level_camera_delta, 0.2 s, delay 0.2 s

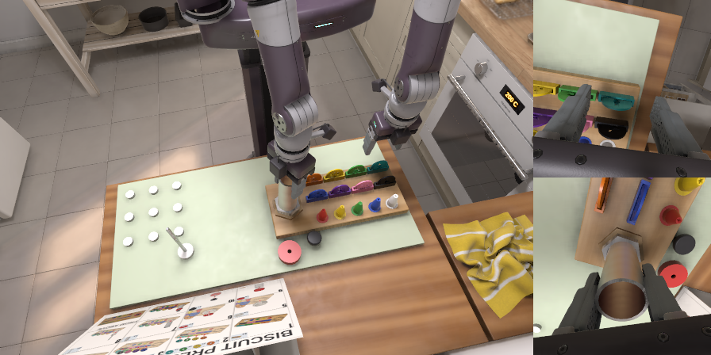R 12 638 375, -5 100 -5, 65 0 -76, 46. L 251 660 494, -2 99 12, 98 0 18, 69. Base. Camera 776, -5 85 53, 100 6 0

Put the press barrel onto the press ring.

R495505497504500494493 L500500500500500500500 B500500500
